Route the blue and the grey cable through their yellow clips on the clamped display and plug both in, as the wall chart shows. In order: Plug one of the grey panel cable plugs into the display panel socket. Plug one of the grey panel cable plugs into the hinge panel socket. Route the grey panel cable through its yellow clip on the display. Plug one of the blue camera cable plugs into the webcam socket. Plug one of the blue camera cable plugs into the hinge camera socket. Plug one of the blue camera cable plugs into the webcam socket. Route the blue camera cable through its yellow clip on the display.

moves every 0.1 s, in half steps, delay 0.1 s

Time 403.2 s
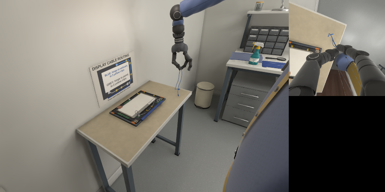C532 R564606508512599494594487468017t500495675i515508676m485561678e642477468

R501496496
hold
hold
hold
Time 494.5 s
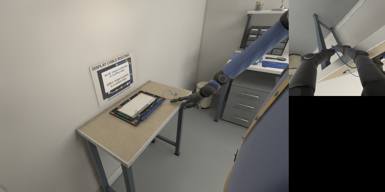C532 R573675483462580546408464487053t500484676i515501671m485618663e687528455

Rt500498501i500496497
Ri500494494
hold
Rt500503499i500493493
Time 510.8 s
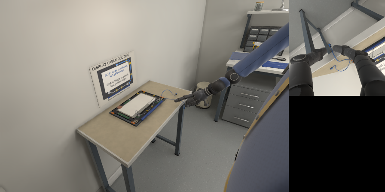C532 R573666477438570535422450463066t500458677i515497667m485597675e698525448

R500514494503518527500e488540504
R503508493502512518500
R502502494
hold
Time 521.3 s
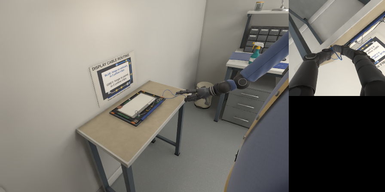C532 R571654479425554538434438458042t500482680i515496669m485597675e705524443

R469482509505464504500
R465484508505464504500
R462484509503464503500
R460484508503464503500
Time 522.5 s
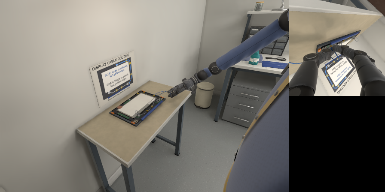C532 R543648485414546479487441421042t500482680i515496669m485597675e684528456

R445494509504468501500
R450498508504470501500
R455500506504476501500
R462502505504482501500
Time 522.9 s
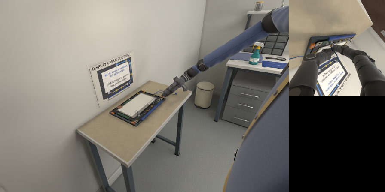C532 R532648487420546461507443418042t500482680i515496669m485597675e668530463

R471508502503488499500
R476508501503494499500
R485504501
hold
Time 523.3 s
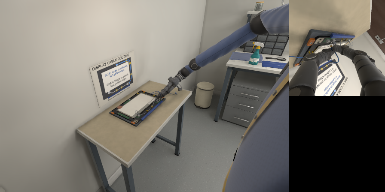C532 R526650488424546454516444419042t500482680i515496669m485597675e658532467

R501498498500500500500
hold
hold
hold
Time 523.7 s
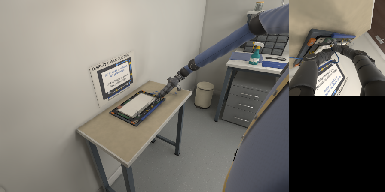C532 R525650488424546454516444419042t500482680i515496669m485597675e657532467

R500496496
hold
hold
hold
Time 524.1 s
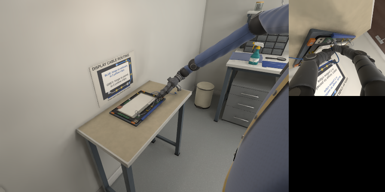C532 R525650488424546454516444419042t500482680i515496669m485597675e657532467

hold
hold
R497500497501496503500e481504504
R493502495503492503500
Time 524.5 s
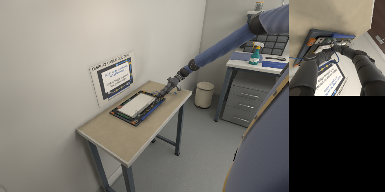C532 R525650488424546454516444419042t500482680i515496669m485597675e657532467

R491504495505492504500
R493504495505492504500
R496504494503494503500
R496502494503496503500
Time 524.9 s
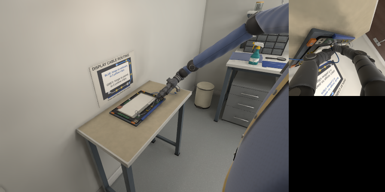C532 R524652488426545451522447418042t500482680i515496669m485597675e653533468

R500502496
R499502497
hold
hold
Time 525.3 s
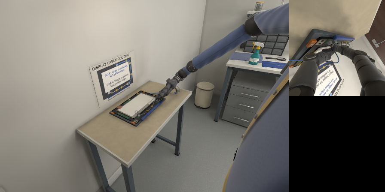C532 R523653487426545450524448418042t500482680i515496669m485597675e651534468

hold
R501496496501498503500
R501498496503498503500
R501500496503500503500
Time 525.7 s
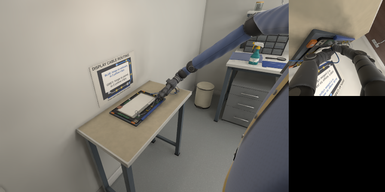C532 R523653487426544450525448418042t500482680i515496669m485597675e651534468

R501500496503502503500
R502498494504500506500
R500498494504500506500
R500498496
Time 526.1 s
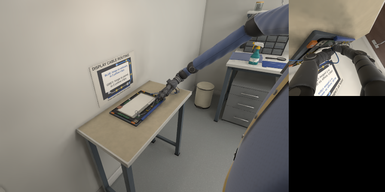C532 R524653487425544451526451417042t500482680i515497670m485597675e652535468

hold
hold
hold
R499498497
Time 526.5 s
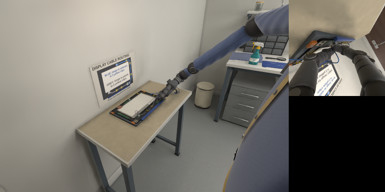C532 R524653487424543451527452416042t500482680i515497670m485597675e653535468

hold
R499500497
hold
hold
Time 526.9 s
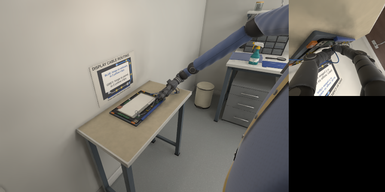C532 R523654487424543451527452416042t500482680i515497670m485597675e653535468

hold
hold
R499498497
hold
hold
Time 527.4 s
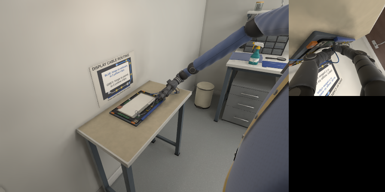C532 R523654487424543451527452416042t500482680i515497670m485597675e652535468

hold
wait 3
R499500497
hold
hold
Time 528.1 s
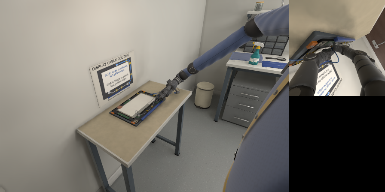C532 R523654487424543451527452416042t500483680i515497670m485597675e652535468

R500500500
hold
hold
hold
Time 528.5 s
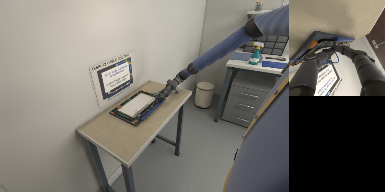C532 R523654487424543451527452416042t500483680i515497670m485597675e652536468

R499500497
hold
R499498497
hold
hold
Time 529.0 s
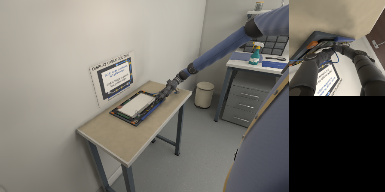C532 R523654487424543451527452416042t500483680i515497670m485597675e652536468

hold
hold
R501496498
hold
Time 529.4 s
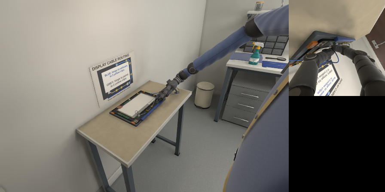C532 R523654487424543451527452416042t500483680i515497670m485597675e652536468

R501496498
R501496498
hold
hold
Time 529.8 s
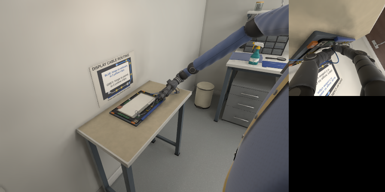C532 R523654487424543451527452416042t500483680i515497670m485597675e653535468

hold
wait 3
R501494498
hold
hold
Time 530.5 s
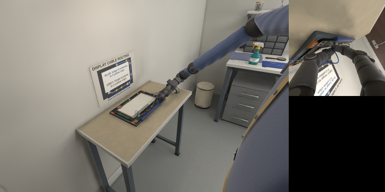C532 R524654487424543451527452416042t500483680i515497670m485597675e653535468

hold
R499494497
R499492497
R502492501500496500500
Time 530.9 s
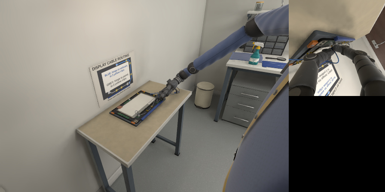C532 R524653487424543451527452416042t500483680i515497670m485597675e653535468

R503494503500492500500
R504494506500490500500
R504496506500490500500
R507496505500490500500
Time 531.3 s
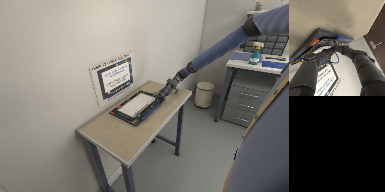C532 R524652488427543447531452418042t500483680i515497670m485597675e649534469

R505498504500490500500
R504500501
R500502500
R501502498
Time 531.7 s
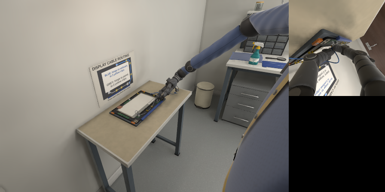C532 R525653490429542443535452420042t500483680i515497670m485597675e647535469

R500502496
hold
hold
hold
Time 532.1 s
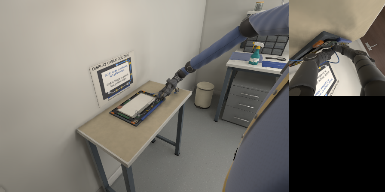C532 R525654489429542443535452420042t500483680i515497670m485597675e646535469

R499498497
R498500495
hold
hold
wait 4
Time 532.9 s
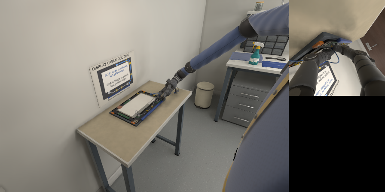C532 R525655489429542443535452420042t500483680i515497670m485597675e646536469

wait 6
R500498496
hold
hold
R499496497
hold
hold
hold
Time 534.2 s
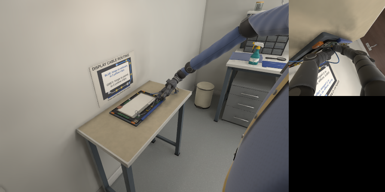C532 R525655489429542443535452420042t500483680i515497670m485597675e646536469

R500496496
hold
hold
hold
hold
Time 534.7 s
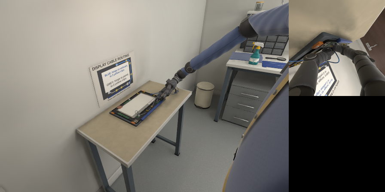C532 R525655489429543443535452420042t500483680i515497670m485597675e646536469

R500494496
R498494495
hold
hold
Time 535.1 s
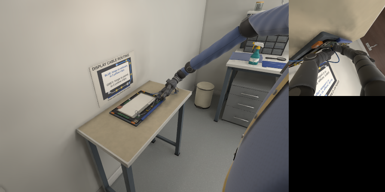C532 R525655489429543443535452420042t500483680i515497670m485597675e646535469

hold
hold
hold
R500494496
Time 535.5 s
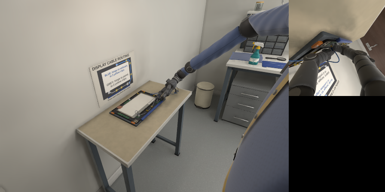C532 R525654489429543443535452420042t500483680i515497670m485597675e646535469

R499492497
R501490498
hold
R501494498
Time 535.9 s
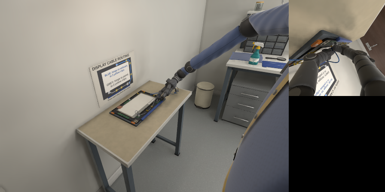C532 R525654489429543443535452420042t500483680i515497670m485597675e646535469

hold
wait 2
R500494496
R498494493
R497494490
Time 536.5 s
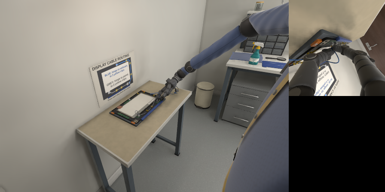C532 R524653488429542443535452420042t500483680i515497670m485597675e646535469

hold
R500496496
hold
R500496496
hold
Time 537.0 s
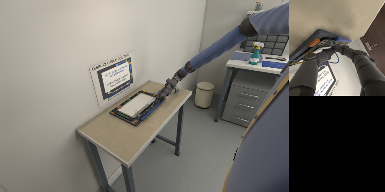C532 R524653488429542443535452420042t500483680i515497670m485597675e647535469

hold
R501496498
hold
R500498496
R498498495
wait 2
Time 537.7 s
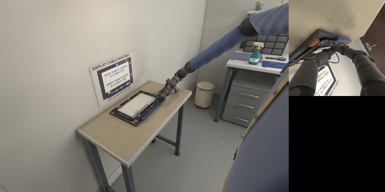C532 R524653487429542443535452420042t500483680i515497670m485597675e647535469

hold
R500498496
R498498495
hold
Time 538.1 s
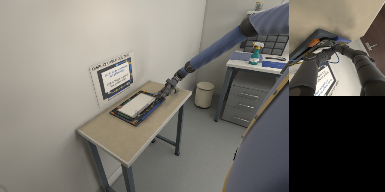C532 R524653487429542443535452420042t500483680i515497670m485597675e646535469

hold
hold
R499498497
R499500497
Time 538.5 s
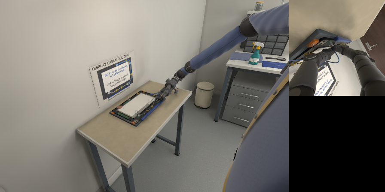C532 R524653487429543443535452420042t500483680i515497670m485597675e646535469

hold
R499500497
hold
hold
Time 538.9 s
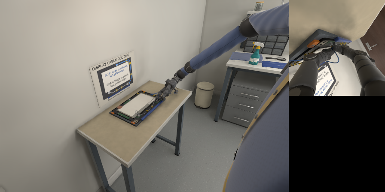C532 R523654487429542443535452420042t500483680i515497670m485597675e646535469

hold
R501494498
R501492498
R501488498
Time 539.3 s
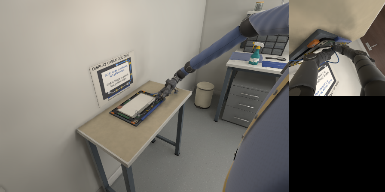C532 R524654487429543443535452420042t500483680i515497670m485597675e646535469

R501488498
R501492498
R501498498
R501502498
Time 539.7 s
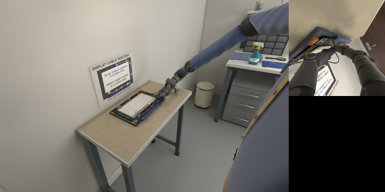C532 R524653487429543443535452420042t500483680i515497670m485597675e647534469

R499502497
R500500496
hold
hold
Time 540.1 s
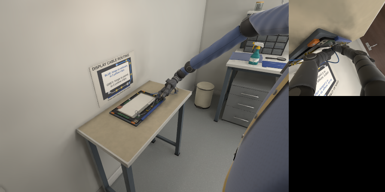C532 R524653487429542443535452420042t500483680i515497670m485597675e646535469

hold
R501498498
hold
R501498498
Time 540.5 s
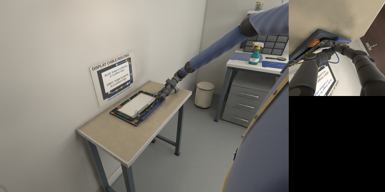C532 R524654487429542443535452420042t500483680i515497670m485597675e646535469

hold
hold
R501498498
hold
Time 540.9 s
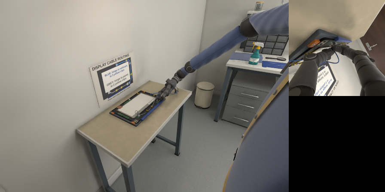C532 R524654487429542443535452420042t500483680i515497670m485597675e646535469

R501498498
hold
hold
R501500498
hold
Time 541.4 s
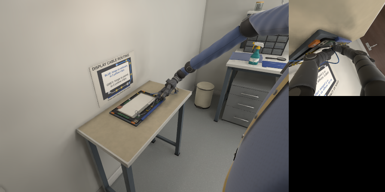C532 R524654487429542443535452420042t500483680i515497670m485597675e646535469

hold
R501500496
hold
hold
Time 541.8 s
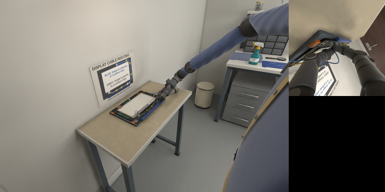C532 R524654487429542443535452420042t500483680i515497670m485597675e646535469

R501500498
hold
hold
R500502496
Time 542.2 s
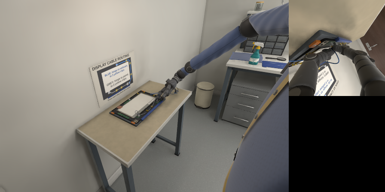C532 R524654488429542443535452420042t500483680i515498670m485597675e646535469

hold
hold
R501502496
hold
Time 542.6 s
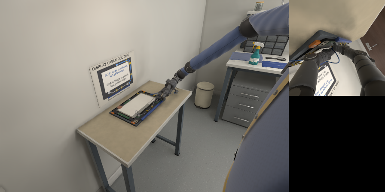C532 R524654487429542443535452420042t500483680i515498670m485597675e646536469

hold
hold
R501502498501496498500
R501502498501492498500
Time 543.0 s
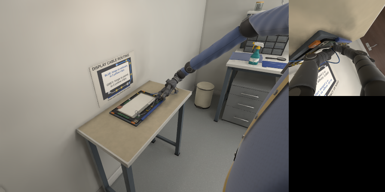C532 R524654487429542443535452420042t500483680i515498670m485597675e646536469

R499500497500490500500
R499500497500490500500
R501500498
hold
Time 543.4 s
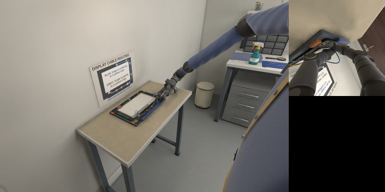C532 R524654488433543439540452422042t500484679i515498671m485597675e642535470

hold
hold
R501498496
R500496496
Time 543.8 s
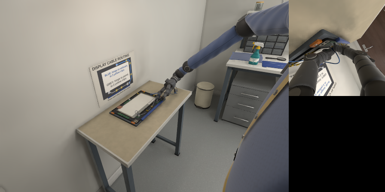C532 R524654488434543439541452422042t500484679i515498671m485597675e641535470

R500496496
hold
hold
R500496496501504498500
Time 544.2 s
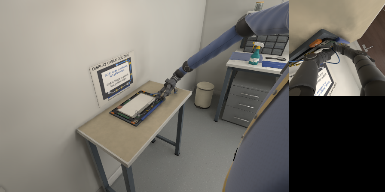C532 R524654487434543439541452422042t500483679i515498671m485597675e641534470

R500498496499508497500
R501498498499510497500
R501498498497512497500
R499498497497512497500
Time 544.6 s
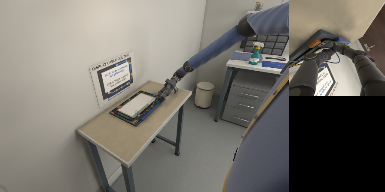C532 R524654487432543441537451421042t500483679i515498671m485597675e644535470

R500498496497512497500
R499500497500510496500
R500500496500510496500
hold
